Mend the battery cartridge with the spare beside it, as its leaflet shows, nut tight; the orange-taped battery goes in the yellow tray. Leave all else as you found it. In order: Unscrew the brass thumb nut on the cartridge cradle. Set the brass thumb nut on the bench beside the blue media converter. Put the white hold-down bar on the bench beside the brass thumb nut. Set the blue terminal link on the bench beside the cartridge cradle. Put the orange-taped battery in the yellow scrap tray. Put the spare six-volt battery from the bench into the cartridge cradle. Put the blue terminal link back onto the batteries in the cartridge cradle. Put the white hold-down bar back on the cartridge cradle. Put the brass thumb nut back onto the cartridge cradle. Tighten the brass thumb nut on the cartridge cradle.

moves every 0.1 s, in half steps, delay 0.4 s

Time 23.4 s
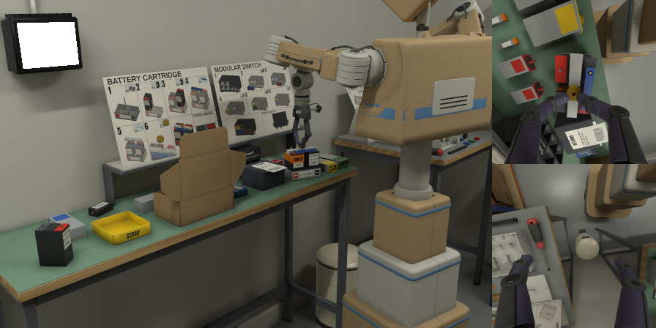C517 R674609769500600500415500448126t500426646i500574647e714505750 L549619713499600500547500412010t500512643i500485645e527530669

L500500496500606500500t500505501i500496501
L500498496500604500500t500498500i500501500
L500498496500604500500
L498496497500606500500t500497499
L500496496500604500500e515476505
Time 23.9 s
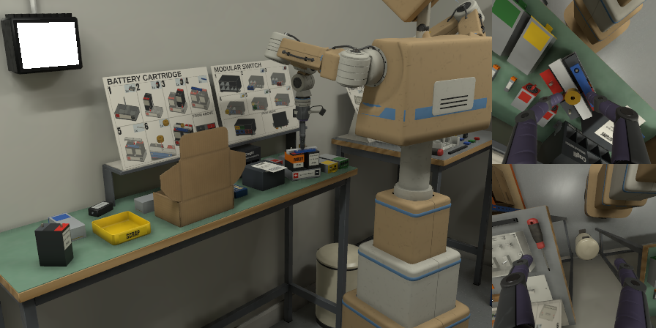C517 R674609770500600500415500448126t500426646i500574647e714505750 L550620713500600500483500402039t500529647i500474647e527528669

L501498497500604500500t500499500
L501498497500604500500
L501498497500606500500
L500498496500604500500e507494503
L498498497500602500500
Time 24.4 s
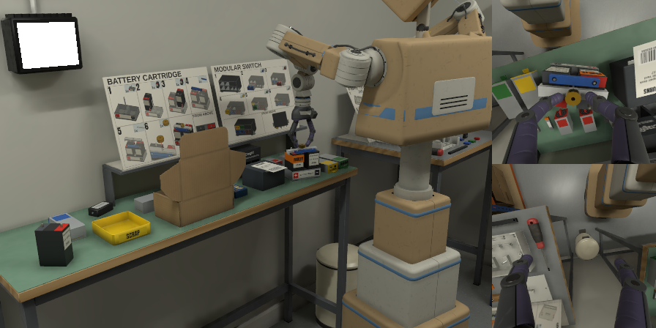C517 R674609770500600500415500448126t500426646i500574647e714505750 L550620713500600500409500459034t500526646i500475647e530523669

L498498497500602500500e501502502
L501496497500604500500
L500498496500604500500e498506501
L500498496500604500500
L498498497502604499500e498506501
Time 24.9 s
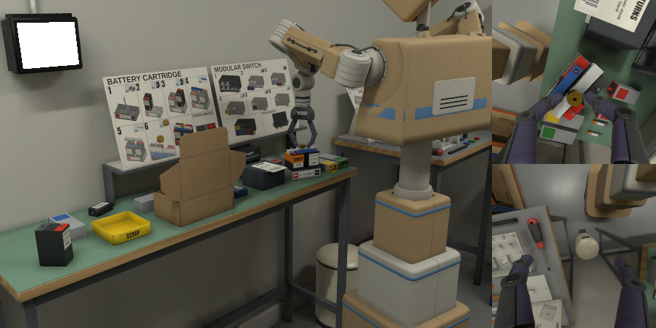C517 R674609770500600500415500448126t500426646i500574647e714505750 L550620713500600500415500552033t500525646i500475647e532519670

L501498497502604499500
L501498497500604500500e501504502
L501496497501604502500
L498498497501604502500e501504502
L498498497500604500500
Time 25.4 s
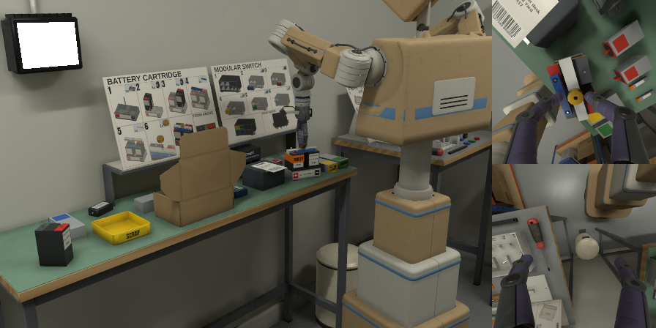C517 R674609770500600500415500448126t500426646i500574647e714505750 L550620713500600500486500599033t500525646i500475647e532519670

L500498496500602500500e502504503
L501496497500602500500e496508500
L498498497500604500500
L498500497500602500500
L501498497500606500500
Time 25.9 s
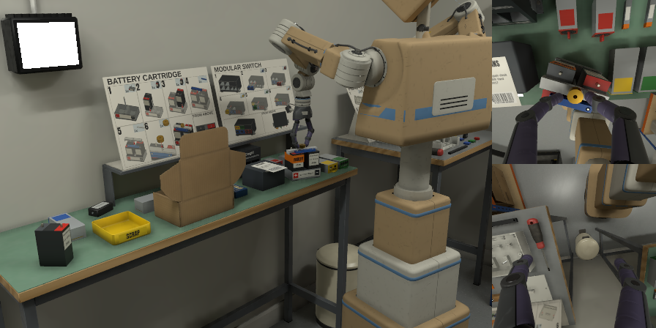C517 R674609769500600500415500448126t500426646i500574647e714505750 L550620713500600500580500559033t500525646i500475647e532519670

L501496497500606500500
L500496496500598500500
L500498496500560500500
L500498496500520500500
hold
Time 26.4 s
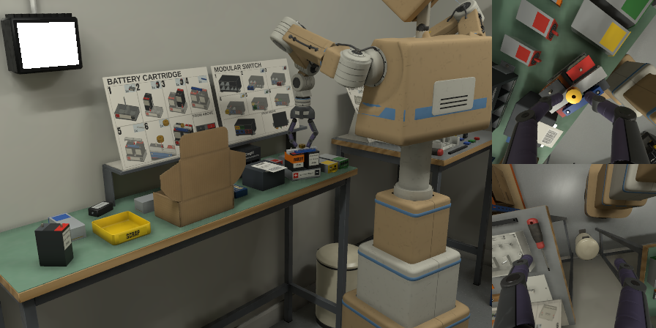C517 R674609770500600500415500448126t500426646i500574647e714505750 L550620713500600500597500477033t500525646i500475647e533517670

hold
Lt500494500i500506500
hold
Lt500494500i500506500
Lt500494500i500501500
Lt500494500i500501499
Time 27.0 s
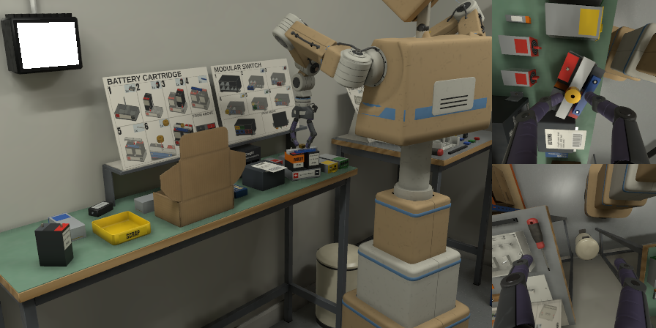C517 R674609770500600500415500448126t500426646i500574647e714505750 L550620712500600500576500435033t500525646i500475647e535515671

Lt500492497i500514495
Lt500478488i500537481
Lt500465477i500553462
L499498498502492499500t500461473i500555455
L502496499502456499500i500554456
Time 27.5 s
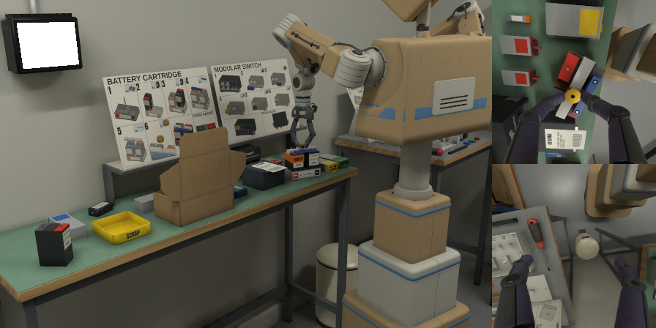C517 R674609770500600500415500448126t500426646i500574647e714505750 L550620712500600500576500435022t500517647i500478647e535515671

L502496499500418500500
L501496502500400500500i500553457
L500496500502394499500
L498496501502390499500
L496496500500394500500
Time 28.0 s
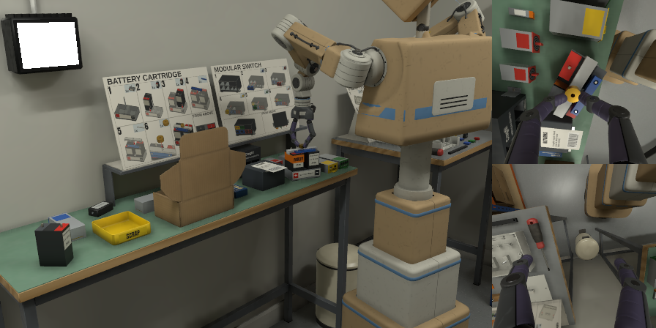C517 R674609769500600500415500448126t500426646i500574647e714505750 L550620712500600500581500441016t500515645i500482646e534516670

L496496500501392502500
L495496499501392502500
L492496498501394502500
L491496496500390500500
L492496495500390500500
